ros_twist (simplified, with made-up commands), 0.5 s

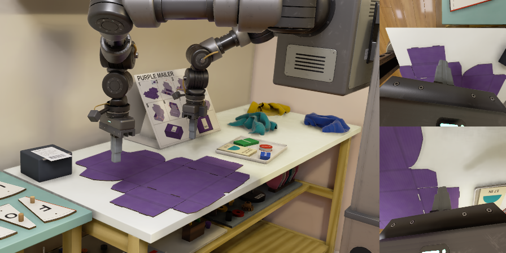R 604 -200 887, 0 0 -100, 21 -98 0, 0. L 532 273 932, 0 0 -100, 97 -25 0, 0. Camera -382 1250 1390, 55 -80 -26, -81 -58 6

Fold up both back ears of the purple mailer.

right_twist: {linear: {x: -0.001, y: 0.000, z: -0.021}, angular: {x: 0.00, y: 0.00, z: 0.00}}
right_gripper: {position: 0.000}
left_twist: {linear: {x: 0.039, y: -0.039, z: -0.048}, angular: {x: 0.01, y: -0.01, z: -1.37}}
left_gripper: {position: 0.000}
